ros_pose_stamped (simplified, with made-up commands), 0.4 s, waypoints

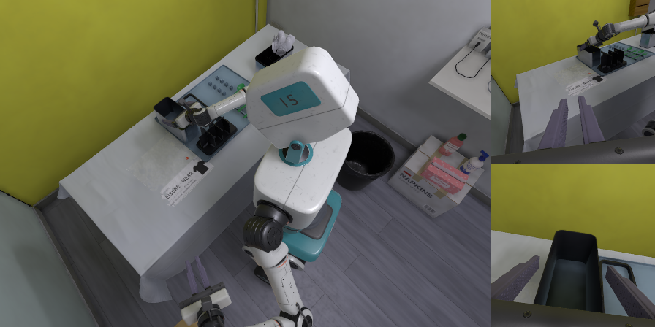R 705 -141 876, 80 -17 -57, -21 -98 0, 122. L 205 399 1047, 73 -53 -44, -59 -81 0, 20. Base. Camera -19 447 1990, 24 -40 -88, -88 -48 -1
right_pose: {position: {x: 0.7053, y: -0.1409, z: 0.8761}, orientation: {x: 0.881, y: -0.091, z: 0.461, w: 0.049}}
right_gripper: {position: 0.1222}
left_pose: {position: {x: 0.2054, y: 0.3992, z: 1.0472}, orientation: {x: 0.807, y: -0.262, z: 0.503, w: 0.163}}
left_gripper: {position: 0.0200}
base: {forward: 0.0000, left: 0.0000, turn_left: 0.000}

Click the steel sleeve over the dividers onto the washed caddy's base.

right_pose: {position: {x: 0.7107, y: -0.1424, z: 0.8621}, orientation: {x: 0.882, y: -0.091, z: 0.461, w: 0.049}}
left_pose: {position: {x: 0.2053, y: 0.3992, z: 1.0477}, orientation: {x: 0.808, y: -0.262, z: 0.502, w: 0.164}}
